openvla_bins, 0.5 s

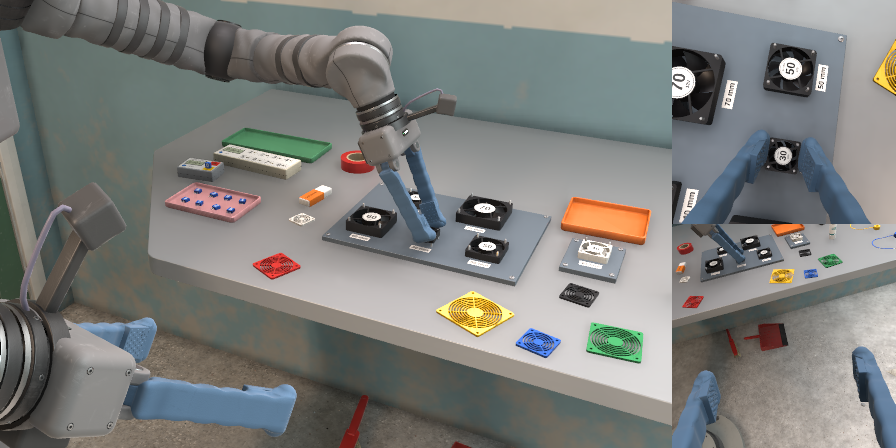R -96 107 536, 49 20 85, 81 26 -53, 124. L 132 2 1069, 40 88 25, -45 42 -79, 28. Camera 537, -1 -88 -47

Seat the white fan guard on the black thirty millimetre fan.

128 128 128 128 128 128 255 128 131 129 128 128 128 79
